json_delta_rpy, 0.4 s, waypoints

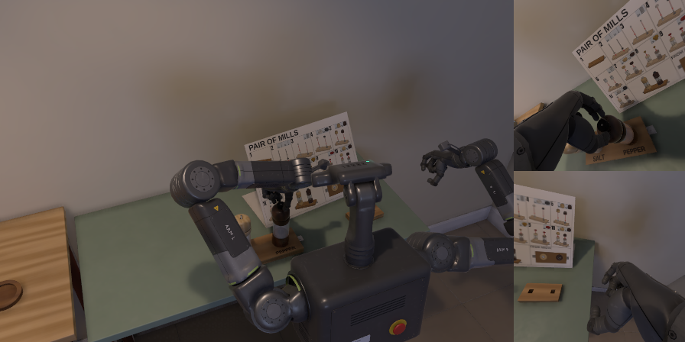R 370 -472 175, 12 38 -92, 95 -30 0, 29, tips 16 17 107, 16 77 107, 6 43 74, -10 40 66, -21 40 59. L 419 26 192, 0 0 -100, -98 -21 0, 29, tips 15 -25 124, 23 -69 125, 6 -69 125, -10 -40 66, -22 -39 59. Base. Camera -531 452 1164, 73 -27 -63, -36 -93 -2

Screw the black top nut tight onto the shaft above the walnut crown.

{"right": {"position": {"x": 0.1, "y": 0.1, "z": 0.3}, "rotation": {"roll": 0.0, "pitch": -0.1, "yaw": 0.0}, "thumb": {"thumb_x": -0.1, "thumb_y": -0.4, "thumb_z": -0.2}, "index": {"index_x": 0.0, "index_y": 0.1, "index_z": -0.1}, "middle": {"middle_x": 0.0, "middle_y": 0.2, "middle_z": -0.7}, "ring": {"ring_x": 0.0, "ring_y": 0.0, "ring_z": -0.4}, "little": {"little_x": 0.2, "little_y": 0.0, "little_z": -0.3}}, "left": {"position": {"x": -0.3, "y": -0.2, "z": 0.9}, "rotation": {"roll": 0.1, "pitch": 0.0, "yaw": 46.5}, "thumb": {"thumb_x": -0.1, "thumb_y": -0.1, "thumb_z": 0.0}, "index": {"index_x": 0.0, "index_y": -0.2, "index_z": 0.0}, "middle": {"middle_x": 0.7, "middle_y": -0.3, "middle_z": -0.2}, "ring": {"ring_x": -0.1, "ring_y": -0.1, "ring_z": -0.6}, "little": {"little_x": 0.2, "little_y": 0.0, "little_z": 0.1}}, "base": {"forward": -0.1, "left": -0.1, "turn_left": 0.0}}
